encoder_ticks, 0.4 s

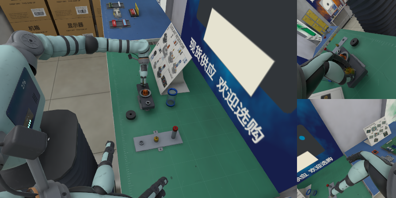R joints -3 93 54 129 -109 90 -89, 363 -303 528, 45 75 -48, 70 -63 -33, 81, tips 13 -10 103, 18 89 104, 3 90 105. L joints 48 52 -41 51 137 -101 -67, 508 354 86, 0 0 -100, 7 100 0, 15, tips 13 -26 104, 20 -54 105, 5 -53 105. Torso joints 313. Base. Camera 352 -412 801, 17 65 -74, 98 -22 3
2008,3101,2664,3516,812,3077,1033,81,13,-10,103,18,89,104,3,90,105,2597,2635,1587,2627,3601,903,1289,15,13,-26,104,20,-54,105,5,-53,105,313,0,0,2048

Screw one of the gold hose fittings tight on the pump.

2009,3100,2667,3518,812,3079,1033,81,13,-10,103,18,89,104,3,90,105,2635,2602,1580,2555,3623,803,1240,19,14,-23,104,21,-55,105,5,-54,106,313,0,0,2048
